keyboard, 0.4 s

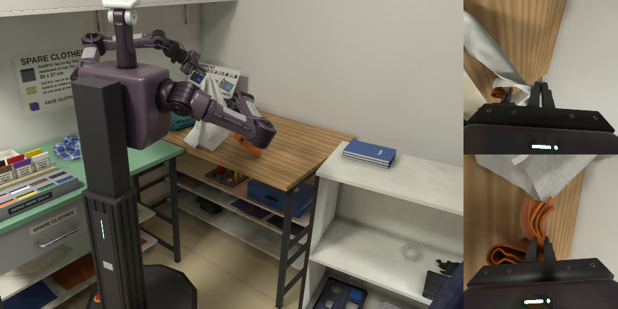R 85 693 1762, 31 70 65, 30 -72 63, 10. L -125 471 1909, 73 61 31, 39 -74 55, 4. Base. Camera 1661, 1 43 90, 100 -2 0

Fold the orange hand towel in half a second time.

R> a26 f23 s8 i4 l2 x5 L> a21 f20 k1 j1 x2
